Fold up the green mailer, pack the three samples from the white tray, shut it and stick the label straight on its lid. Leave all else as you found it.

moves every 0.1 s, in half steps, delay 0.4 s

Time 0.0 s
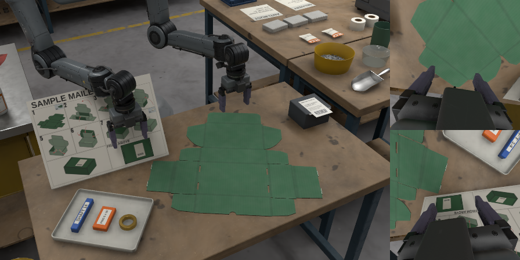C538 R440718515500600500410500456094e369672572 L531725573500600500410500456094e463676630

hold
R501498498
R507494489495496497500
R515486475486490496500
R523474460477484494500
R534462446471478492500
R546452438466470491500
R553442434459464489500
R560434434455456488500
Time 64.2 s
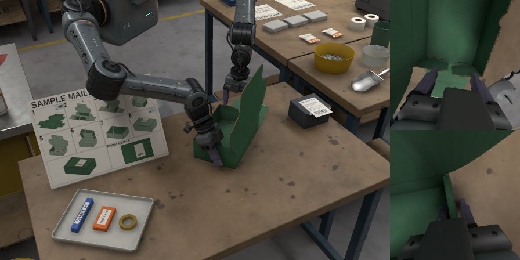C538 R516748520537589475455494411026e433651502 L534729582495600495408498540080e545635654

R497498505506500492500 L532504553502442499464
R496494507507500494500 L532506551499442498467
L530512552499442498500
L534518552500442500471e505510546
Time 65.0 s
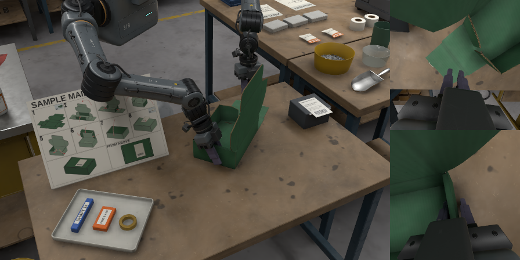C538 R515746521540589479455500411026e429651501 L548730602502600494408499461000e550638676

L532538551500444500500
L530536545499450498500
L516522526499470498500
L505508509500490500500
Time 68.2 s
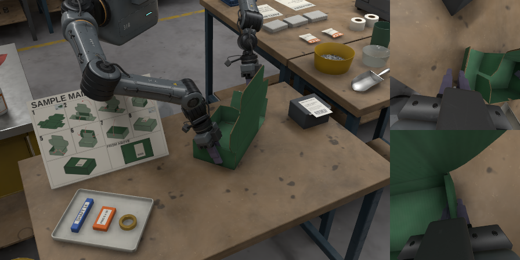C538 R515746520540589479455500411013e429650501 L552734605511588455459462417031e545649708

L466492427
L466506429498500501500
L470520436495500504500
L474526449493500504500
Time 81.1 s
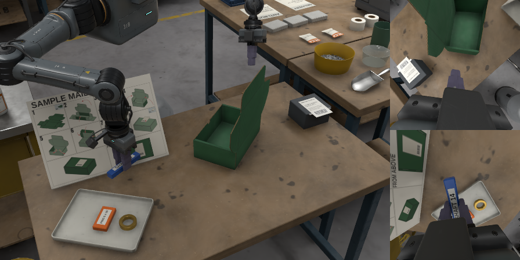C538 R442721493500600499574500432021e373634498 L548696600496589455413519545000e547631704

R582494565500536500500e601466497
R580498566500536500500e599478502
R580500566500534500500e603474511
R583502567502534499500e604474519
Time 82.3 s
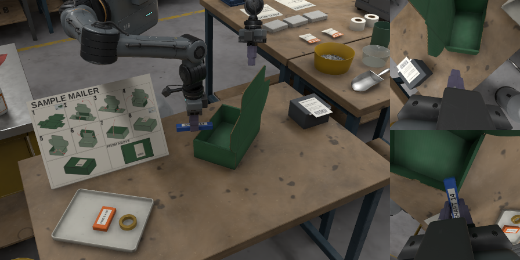C538 R497719537499600500503500400021e438623504 L548696600496589455413519545000e547631704

R582502565499534498500e572514568
R580508564499534498500
R574518559500530500500
R550544543502520499500
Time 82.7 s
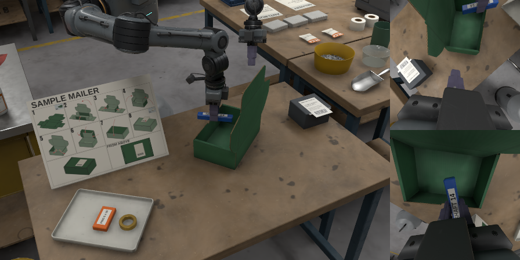C538 R513720550499600500479500402021e453622514 L548696600496589455413519545000e547631704

R527570521499510498500
R507584504499504498500
R500582500
R499566498
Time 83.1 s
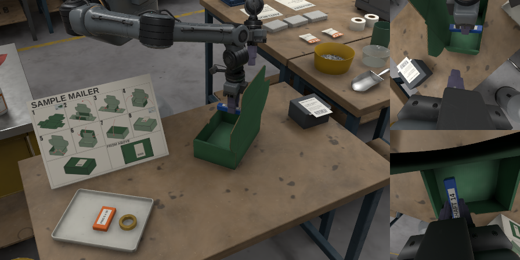C538 R531725565499600500456500410021e470630533 L549696600496589455413519545000e547631704

R499546498
R499538498
R499534498500500500515
R500520500
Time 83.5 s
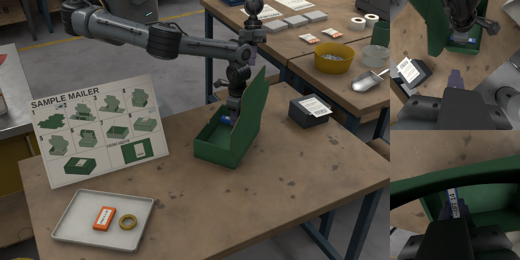C538 R532741565500600500454500411021e472639536 L548696600496589455413519545000e547631704

hold
hold
hold
R498500501
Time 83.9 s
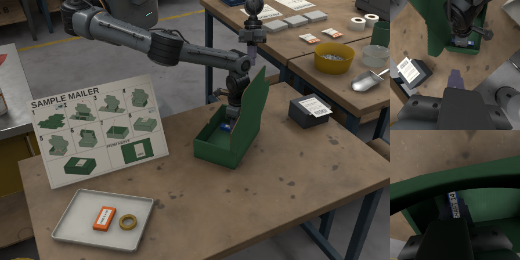C538 R532749565500600500454500411021e473645538 L548696600496589455413519545000e547631704

R498494501
R500466500
R502436499
R501412498
R497402497e492436479
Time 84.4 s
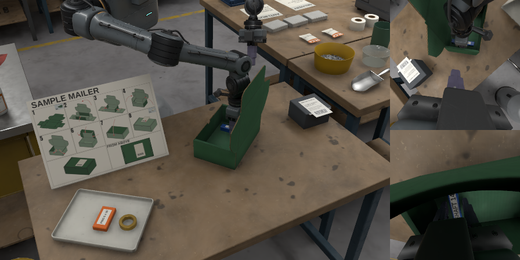C538 R532749565500600500454500411036e473645538 L548696600496589455413519545000e547631704

R485408484500494500500
R469424467500486500504e470438461
R450456446501478502500e454452445
R435482430501472502507e440470432
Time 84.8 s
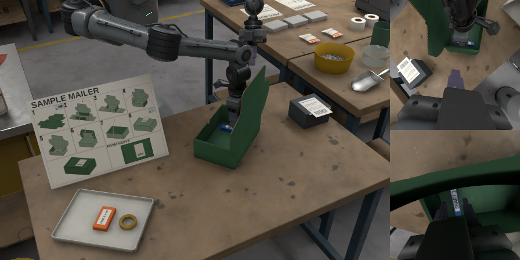C538 R532736565500600500454500411036e472639535 L548696600496589455413519545000e547631704

R427494424500470500500e434480432
R427496424498470501500
R429496423500468500500
R429496423501468502505
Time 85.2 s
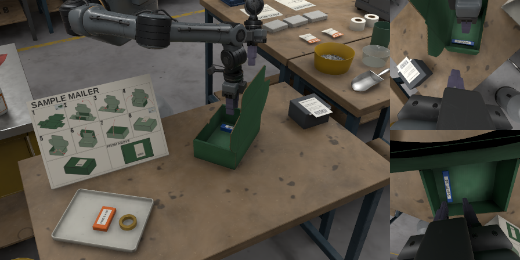C538 R524720556500600500466500406043e461624522 L548696600496589455413519545000e547631704

R429496423501470502500
R429496423500470500503e419482459
R429496423500468500500
R429496423500468500503
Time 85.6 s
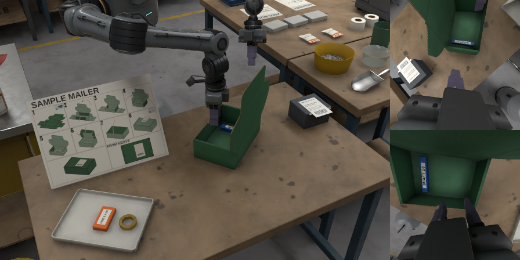C538 R510719541501600500486500401043e448622511 L548696600496589455413519545000e547631704

R429496423498470501500
R427496424499470502500
R428496426501468502500e420498484
R428500426500466500504e419500489
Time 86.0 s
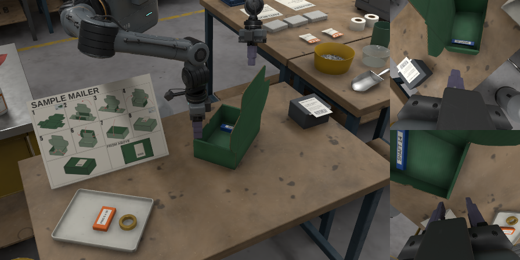C538 R491718522500600500514500401054e425619499 L548696600496589455413519545000e547631704

R428504426500466500500e418508491
R424508427498464501500e424514496
R424512429498462501500
R425518431500460500500e427530501
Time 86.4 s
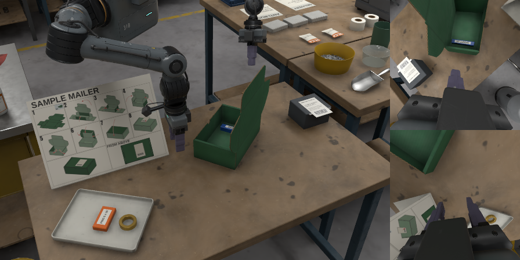C538 R475717505500600500537500407058e406619496 L548696600496589455413519545000e547631704

R424522433500458500500e430534504
R420526436498456501500e433534507
R422526435498456501500e440534509
R422528435500456500500e449532511
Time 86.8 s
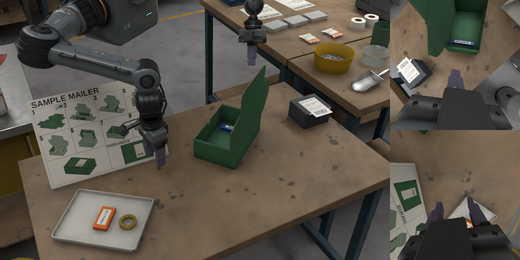C538 R458719489500600500562500421058e388624495 L548696600496589455413519545000e547631704

R422530435500456500500e455530511
R423528437498456501500
R432524445498462501500
R445520456500468500500
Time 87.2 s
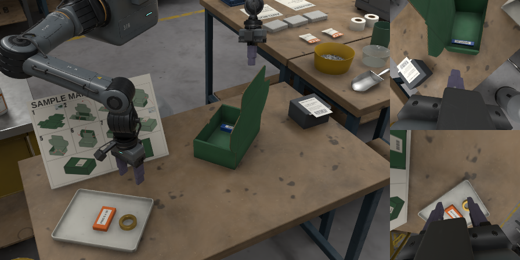C538 R441725475500600500584500446058e375631497 L548696600496589455413519545000e547631704

R469512474500480500500
hold
hold
hold
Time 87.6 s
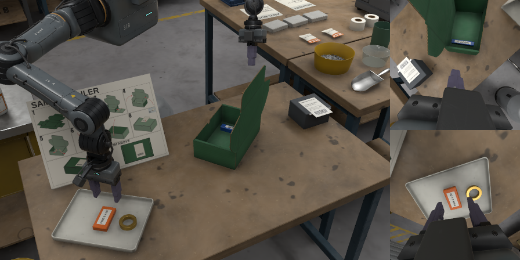C538 R424731462500600500597500474058e368635500 L548696600496589455413519545000e547631704

R500500500
hold
R502518499500502500497
R506550500
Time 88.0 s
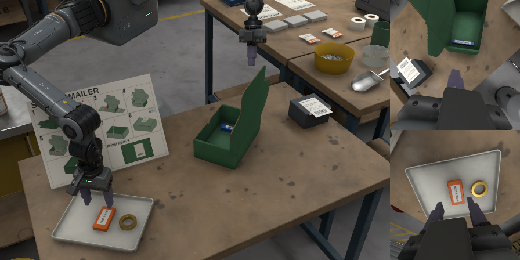C538 R422732460500600500598500480058e367635500 L548696600496589455413519545000e547631704

R507564502e522514491 Le502500499
R507554502498500501500e520518496
R502544501
R502538499
R500528500
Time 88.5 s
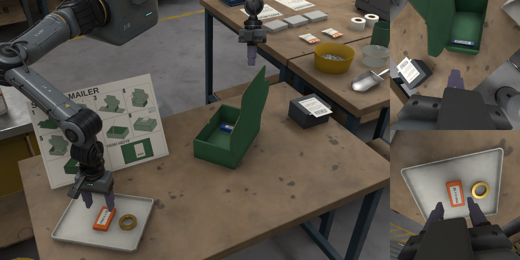C538 R423737460500600500598500479058e370635499 L548696599496589455413519545000e547631704

hold
hold
R499500498499500498460
R500500500500500500460
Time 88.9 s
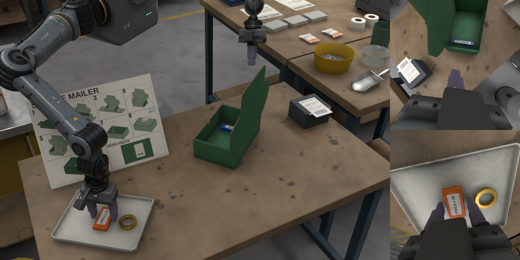C538 R423748460499600500598501479055e375639497 L548696599496589455413519545000e547631704

R500500500500500500460
hold
hold
R500500500500500500460
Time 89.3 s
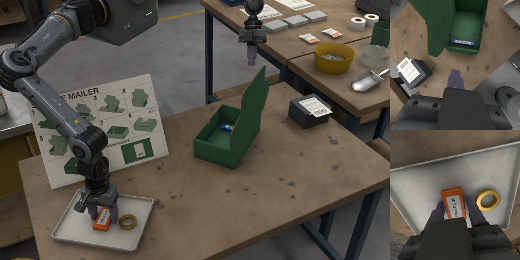C538 R423749460500600500598500479055e374639498 L548696599496589455413519545000e547631704

R500494500500500500490
R500462500500500500490
R500426500500500500490
R500410500
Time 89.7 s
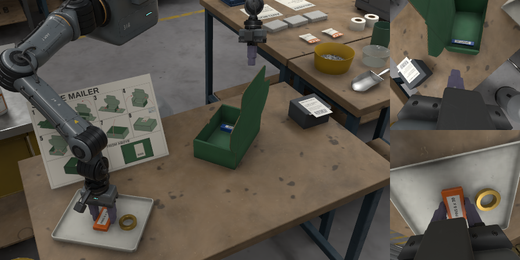C538 R423749460500600500598500479044e374639498 L548696600496589455413519545000e547631704

R500416500
R500448500
hold
hold
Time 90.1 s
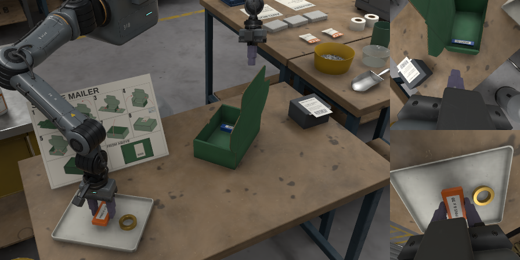C538 R423738460500600499598500479044e369637499 L548696600496589455413519545000e547631704

hold
hold
hold
R525492520500514500500
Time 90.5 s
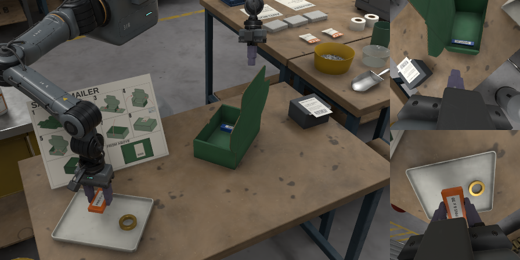C538 R423729460500600500598500479044e367636500 L548696600496589455413519545000e547631704

R550484541500528500500
R568478555500536500500
R575476561500542500500e538486487 Le498500501
R577476563500544500500e546482486
R577476563502544499500
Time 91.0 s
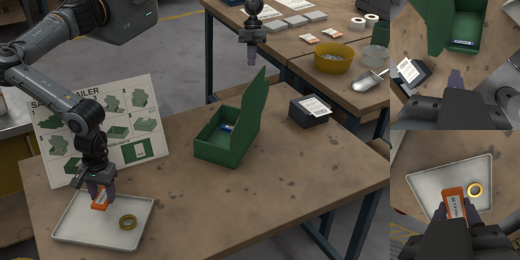C538 R427728463500600499596500472044e368636500 L548696599496589455413519545000e547631704

R578478565502544499500
R578480565500544500500
R578484565500546500500e571480492
R578490565502546499500e578474496
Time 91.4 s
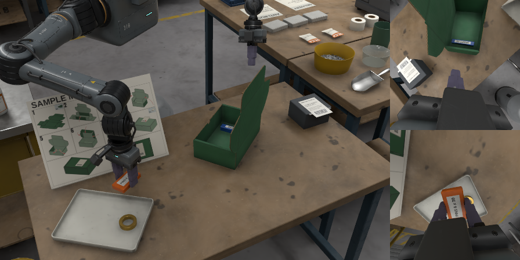C538 R446722478500600499580500440044e379632496 L548696600496589455413519545000e547631704

R578492565502544499500e579470499
R578496565500544500500e585472504
R577500563499544498500e581486507
R577502563499544498500e585498512
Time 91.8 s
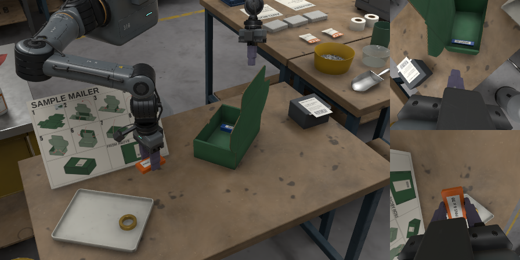C538 R461719491499600499558500418044e390630494 L548696600496589455413519545000e547631704

R578504565500546500500e586500516
R578504565502546499500e588490524
R578504565502544499500e586490529
R577502563500544500500e585500533
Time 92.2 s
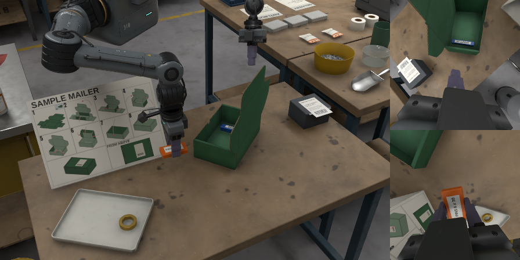C538 R481719506500600499523499403044e413625496 L548696600496589455413519545000e547631704

R578504565499544498500e579510535
R578506565499544498500e579512541
R572512560500542500500
R563522552500536500500
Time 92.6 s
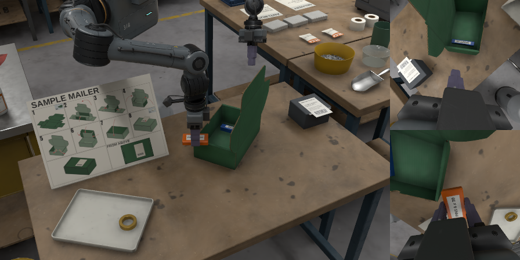C538 R498720521499600500489500401044e433624502 L548696599496589455413519545000e547631704

R541548534499522498500
R519572515499510498500
R503582503500504500500
R499580498
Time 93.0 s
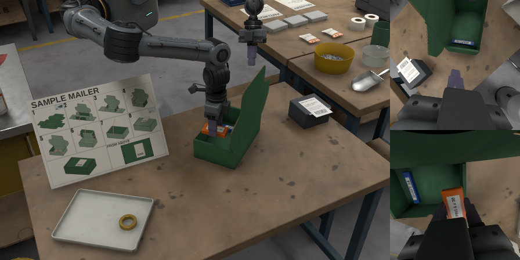C538 R514723534499600500458500409044e450628511 L548696600496589455413519545000e547631704

R499562498
R500544500
R500536500
R500532500499500498515
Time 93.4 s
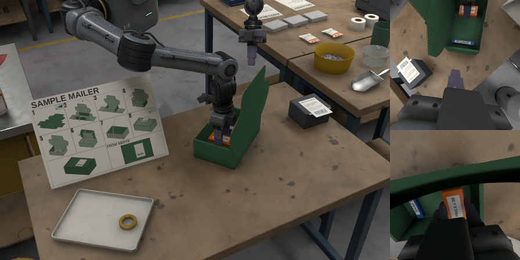C538 R517740536499600500454499411044e455639515 L548696600496589455413519545000e547631704

R499518498
R499506498500500500500
hold
hold
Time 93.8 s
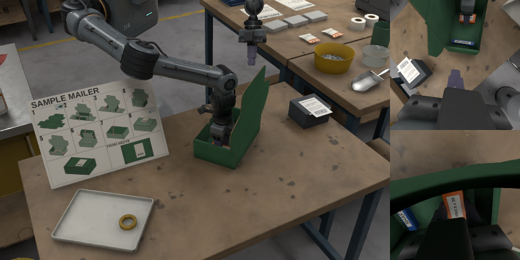C538 R517749536500600500454500411044e456644516 L548696600496589455413519545000e547631704

R500500500
R500492500
R500464500
R500434500
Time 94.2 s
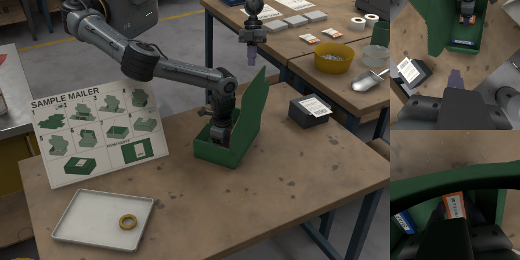C538 R517750536500600500454500411059e456645516 L548696600496589455413519545000e547631704

R500410500
R498400499e488440487 Le500502500
R487408485500490500500e479426485
R472426469501480502500e470430482
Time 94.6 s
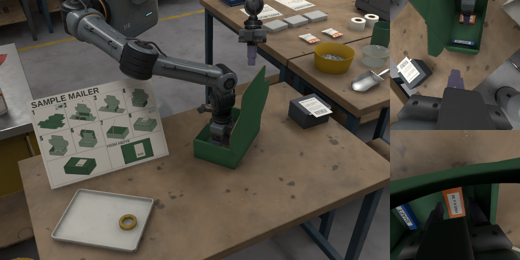C538 R517742536500600499454500411059e454641514 L548696600496589455413519545000e547631704

R452454450501468502500e449452469
R441480436500458500503
R434494432501456502500
R434494432501454502504
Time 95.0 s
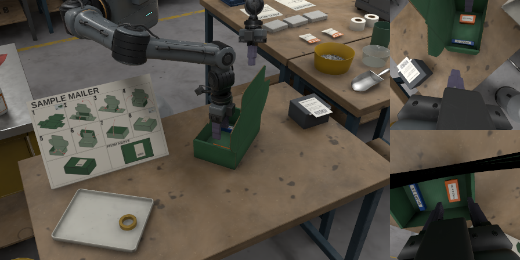C538 R514722532500600499461499408059e449626511 L548696600496589455413519545000e547631704

R435494430500454500500
R435492430500454500500e430484475
R435494430501454502500e434484480
R435496430500454500500e432492483
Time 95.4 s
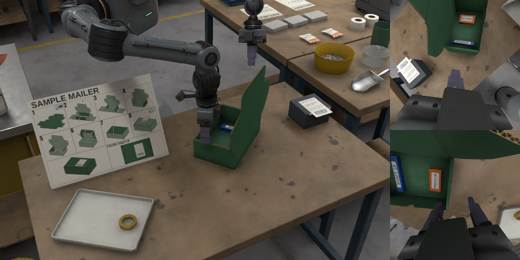C538 R500719518500600500494500400063e434622502 L548696600496589455413519545000e547631704

R433500430500454500500e431496485
R433504430498454501503e434498488
R435510428498454501500e439502491
R435514430500452500500e439518491
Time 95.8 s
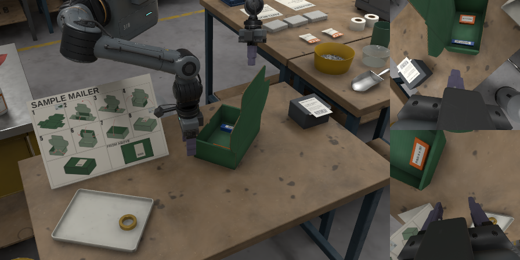C538 R485718502500600500529500404063e417619497 L548696600496589455413519545000e547631704

R435518430501452502500e441524492
R433524430501454502500e446524495
R435528430500454500500e449530496
R435530430498454501500e456528499
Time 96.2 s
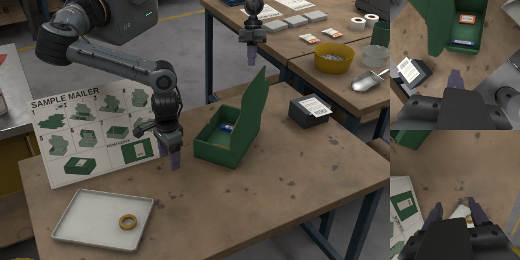C538 R470720487500600500561500421063e403621495 L548696600496589455413519545000e547631704

R433530430498454501500e463524501
R435528430500454500500e469526501
R441526436500458500500e471524500
R451522448498466501500e479518500
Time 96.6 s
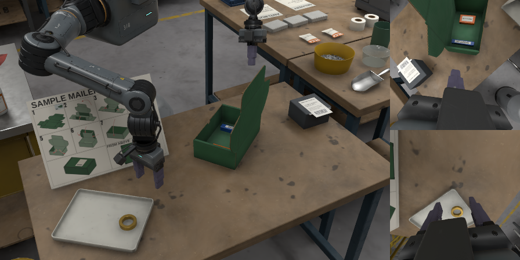C538 R455725471500600500585500447066e392627494 L548696600496589455413519545000e547631704

R472512471498480501500
R493504492
hold
hold
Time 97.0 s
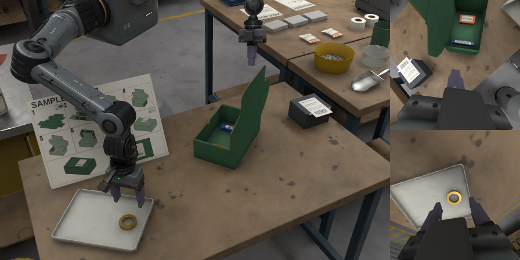C538 R443731458500600500596500473066e387631495 L548696599496589455413519545000e547631704

R504532499
R506564498
R504564501
R504548499499498498500
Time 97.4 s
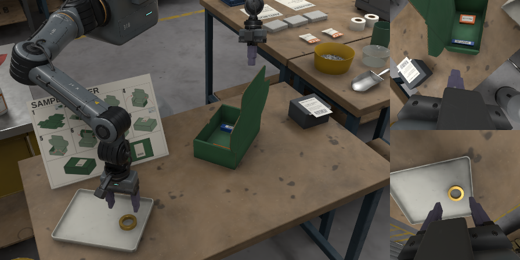C538 R441732456500600500598500479066e386632495 L548696600496589455413519545000e547631704

R501538498
R500532500
R501520502
hold
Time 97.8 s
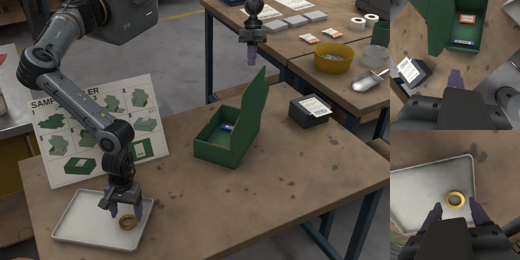C538 R442743456500600500598500479066e390636494 L548696600496589455413519545000e547631704

hold
R499498498500500500460
R500500500500500500460
R502500499500500500460
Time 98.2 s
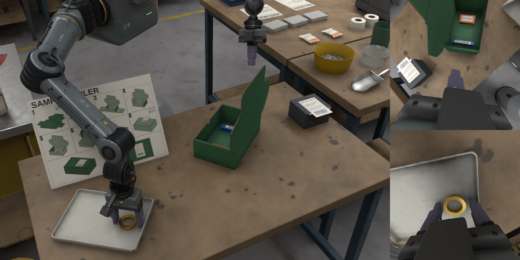C538 R442749456500600500598500479066e393639494 L548696600496589455413519545000e547631704

R500500500
hold
R500500500500500500460
R500494500500500500490
R500462500500500500490
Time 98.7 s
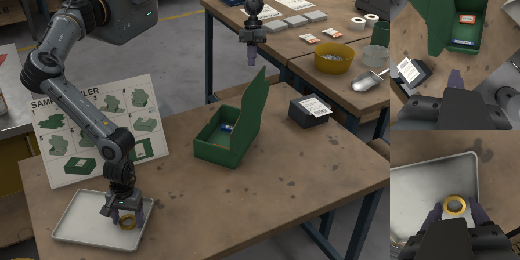C538 R442749456500600500598500479066e393639494 L548696600496589455413519545000e547631704

R500426500500500500490
R499408498
R499414498
R500448500
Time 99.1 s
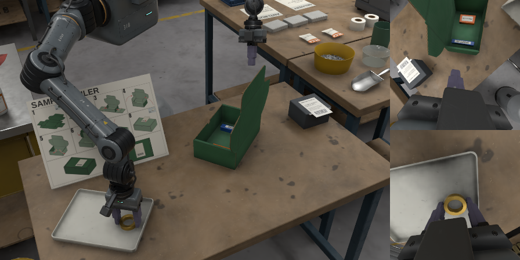C538 R442749456500600500598500479053e392639494 L548696600496589455413519545000e547631704

hold
hold
hold
hold
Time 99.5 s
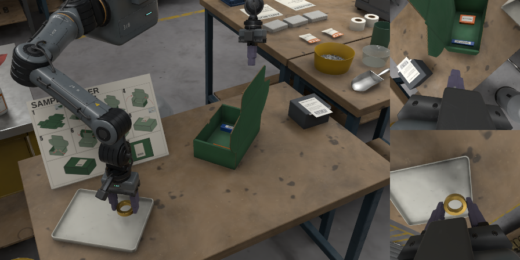C538 R442730456501600499598499479053e386633495 L548696599496589455413519545000e547631704

hold
R522492525500514500500
R544482550500528500500
R557478566500536500500
R564476575502542499500
